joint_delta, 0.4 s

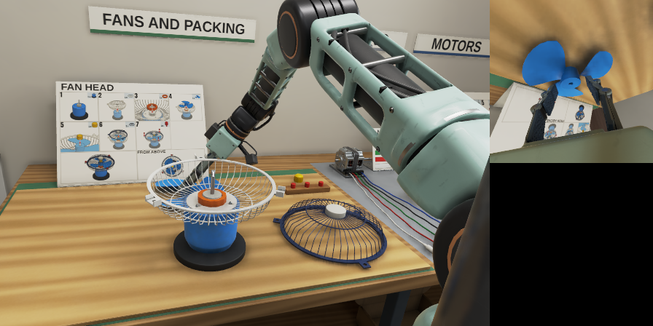R joints -19 61 -15 65 60 52 -97, 701 283 57, 17 56 -81, -96 29 0, 69. Torso joints 329. Base. Camera -163 246 447, 93 -11 -36, -9 -99 7

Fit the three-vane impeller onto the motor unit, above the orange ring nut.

R503500504503504498493452 B500500500
